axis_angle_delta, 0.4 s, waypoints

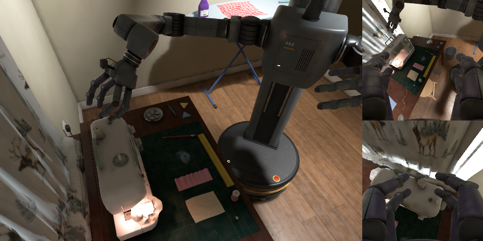R 763 -556 405, 69 -30 -66, -40 -92 0, 59, tips 22 -39 176, 22 39 176, -22 39 176, -22 -39 176. L 544 80 546, -7 -85 -53, -93 25 -28, 151, tips 22 88 176, 22 -88 176, -22 -88 176, -22 88 176. Camera 1167 -73 971, -61 -29 -74, -42 91 -1

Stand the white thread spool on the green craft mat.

right position: 3.9 -1.2 -2.6; rotation: 0.00 0.01 -1.00 1.0; gripper: 5.9; thumb: 0.0 0.0 0.0; index: 0.0 0.0 0.0; middle: 0.0 0.0 0.0; ring: 0.0 0.0 0.0
left position: 0.0 0.0 0.0; rotation: -0.47 0.30 -0.83 0.1
